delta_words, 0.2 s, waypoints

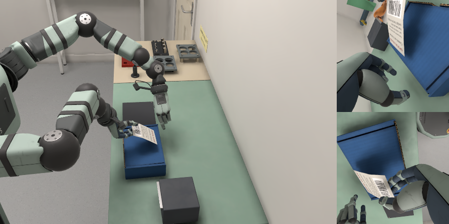R -98 732 850, 76 33 57, -37 93 -4, 15, tips 13 25 105, 20 53 105, 5 52 105, -8 34 55. L 3 783 941, 17 98 2, -15 0 99, 22, tips 12 -15 104, 13 -63 105, 6 -36 62, -8 -34 55. Base. Camera 878, 2 61 79, 100 -3 0

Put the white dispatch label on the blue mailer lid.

R down 5 away 1 cw 1 open 1i500500500m500500500r500500500 L right 0 open 1t500500500i500500500m500500500r500500500 B500500500
